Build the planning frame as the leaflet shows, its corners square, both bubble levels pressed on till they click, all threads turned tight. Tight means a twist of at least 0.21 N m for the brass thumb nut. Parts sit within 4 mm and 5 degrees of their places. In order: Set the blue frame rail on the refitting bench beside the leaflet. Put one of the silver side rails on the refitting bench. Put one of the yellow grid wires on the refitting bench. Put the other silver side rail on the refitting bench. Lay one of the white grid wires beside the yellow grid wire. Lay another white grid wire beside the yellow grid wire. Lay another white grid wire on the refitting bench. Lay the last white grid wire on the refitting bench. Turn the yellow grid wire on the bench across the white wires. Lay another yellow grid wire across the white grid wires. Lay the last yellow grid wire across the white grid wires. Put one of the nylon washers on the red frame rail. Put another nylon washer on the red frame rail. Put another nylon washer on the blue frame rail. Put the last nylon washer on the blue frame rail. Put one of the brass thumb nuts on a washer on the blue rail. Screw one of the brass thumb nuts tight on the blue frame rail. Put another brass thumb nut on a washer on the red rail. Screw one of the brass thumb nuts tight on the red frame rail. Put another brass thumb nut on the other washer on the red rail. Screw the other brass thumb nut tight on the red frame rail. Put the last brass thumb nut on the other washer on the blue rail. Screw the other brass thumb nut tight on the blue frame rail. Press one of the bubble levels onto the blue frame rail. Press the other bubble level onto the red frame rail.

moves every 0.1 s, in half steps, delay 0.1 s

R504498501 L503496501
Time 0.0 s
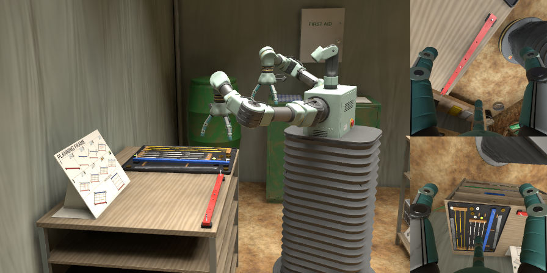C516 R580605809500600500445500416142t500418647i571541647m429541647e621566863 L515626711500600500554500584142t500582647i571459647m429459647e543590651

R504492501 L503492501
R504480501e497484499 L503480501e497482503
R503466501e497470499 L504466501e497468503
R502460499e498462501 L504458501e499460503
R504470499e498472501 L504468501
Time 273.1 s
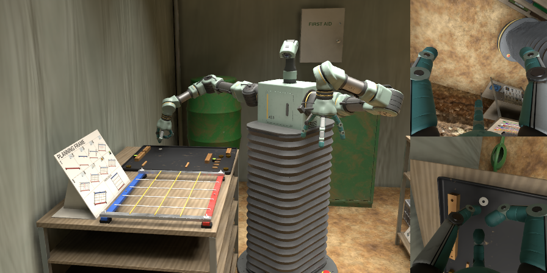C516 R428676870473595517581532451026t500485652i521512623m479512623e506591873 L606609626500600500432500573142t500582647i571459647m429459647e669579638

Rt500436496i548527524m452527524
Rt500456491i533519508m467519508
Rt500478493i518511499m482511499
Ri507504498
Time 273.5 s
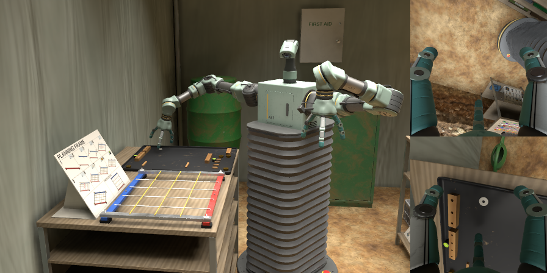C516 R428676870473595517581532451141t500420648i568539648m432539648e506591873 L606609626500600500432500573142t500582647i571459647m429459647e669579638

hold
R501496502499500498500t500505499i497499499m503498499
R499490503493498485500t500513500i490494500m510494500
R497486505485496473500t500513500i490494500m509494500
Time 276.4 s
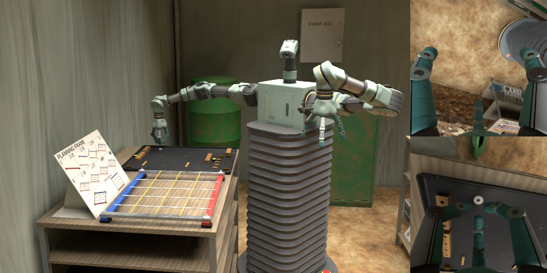C516 R427677870500600500588500452022t500478646i515509645m485509645e494599863 L606609626500600500432500573142t500582647i571459647m429459647e669579638

hold
hold
Rm499501500
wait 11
R503508501
R501522502
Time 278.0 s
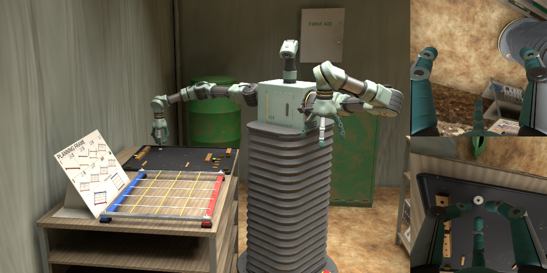C516 R427677871500600500588500452028t500478647i518511647m481511647e494599863 L606609626500600500432500573142t500582647i571459647m429459647e669579638

R501534502
R501540502
R503536503
R503528501
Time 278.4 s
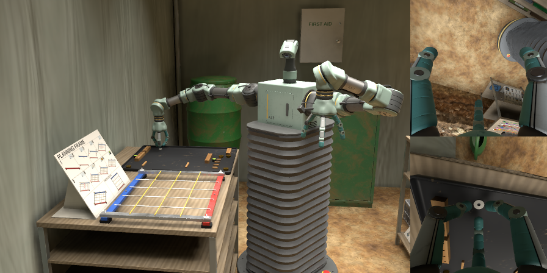C516 R427683871500600500588500452028t500478647i518511647m481511647e493601861 L606609626500600500432500573142t500582647i571459647m429459647e669579638

R503516501
hold
R503500501
Rt500504500i497498500m504498500
Rt500505500i496498500
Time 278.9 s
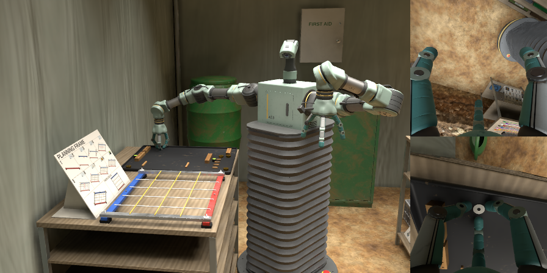C516 R427686871500600500588500452027t500478647i518511647m481511647e492603860 L606609626500600500432500573142t500582647i571459647m429459647e669579638

Rt500505500i496498500m504497500
Rt500505500i496497500m504497500
Rt500505500i496497500m504497500
Rt500505500i496497500m504498500
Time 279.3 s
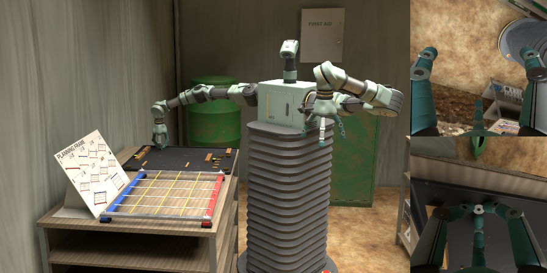C516 R427686871500600500588500452017t500484647i514508647m485508647e492603860 L606609626500600500432500573142t500582647i571459647m429459647e669579638

Rt500505500i496498500m505498500
Rt500503499i496498499m504498499
Rt500506497i492495496m508495496
Rt500507496i490494494m509494494
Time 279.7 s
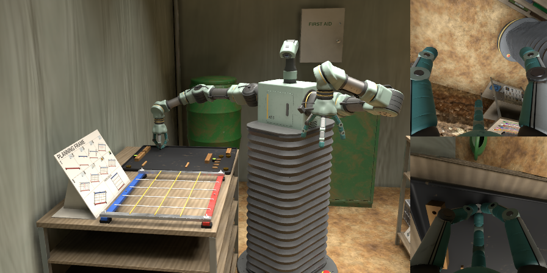C516 R427686871500600500588500452007t500489647i510506647m490506647e492602860 L606609626500600500432500573142t500582647i571459647m429459647e669579638

Rt500509496i490494494m510494494
R502494499i489494494m511494494
R502484499
R503464501
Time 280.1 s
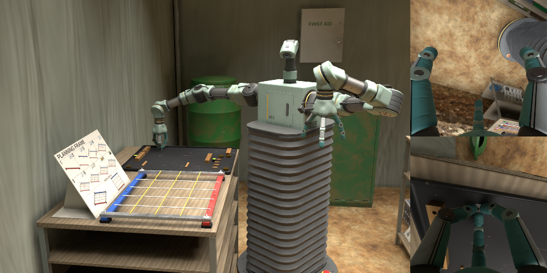C516 R427686871500600500588500452007t500489647i510506646m490506646e492602860 L606609626500600500432500573142t500582647i571459647m429459647e669579638

R503444501
R504426501
R504418499
R504420499
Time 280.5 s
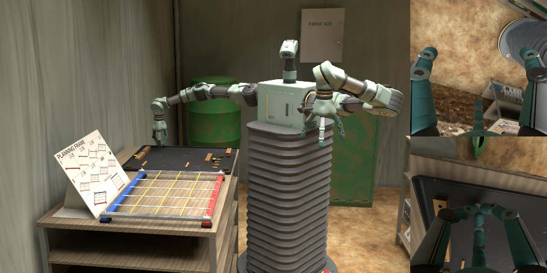C516 R427679871500600500588500452006t500489647i510506647m490506647e494600862 L606609626500600500432500573142t500582647i571459647m429459647e669579638

R502430499
R502452499
hold
hold
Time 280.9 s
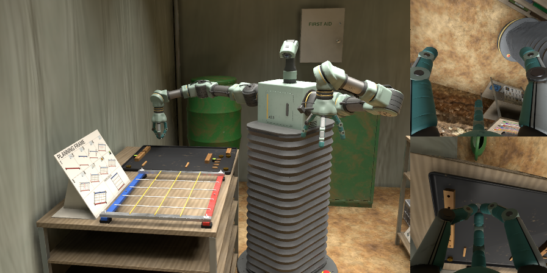C516 R427668871500600500588500452006t500489647i510506647m490506647e496596864 L606609626500600500432500573142t500582647i571459647m429459647e669579638

R503496501
hold
hold
B501501500
